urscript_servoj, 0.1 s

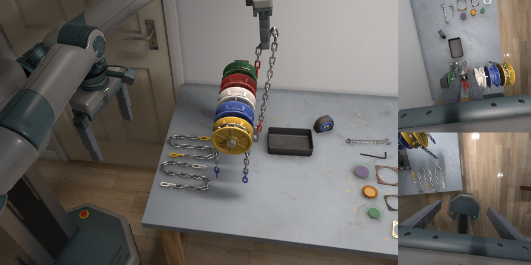R joints 120 10 -82 101 -58 96 -85, 439 55 1231, 0 0 -100, 0 -100 0, 128. L joints 126 43 -108 57 -76 104 -155, 693 486 1272, 11 3 -99, 23 -97 0, 17. Torso joints 704. Base. Camera 884 -384 1869, -29 60 -74, 92 38 -5
servoj([2.1009, 0.1720, -1.4315, 1.7689, -1.0119, 1.6749, -1.4774]) # right
rq_move(0) # right
servoj([2.2024, 0.7565, -1.8912, 0.9876, -1.3190, 1.8129, -2.7118]) # left
rq_move(221) # left
set_torso([0.704])
set_base([0.000, 0.000, 0.0000])

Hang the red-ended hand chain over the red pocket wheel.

servoj([2.1030, 0.1716, -1.4301, 1.7692, -1.0101, 1.6756, -1.4761]) # right
servoj([2.2606, 0.8229, -1.9123, 1.1403, -1.2915, 1.8054, -2.6270]) # left
rq_move(255) # left
set_torso([0.703])
set_base([0.000, 0.000, 0.0002])
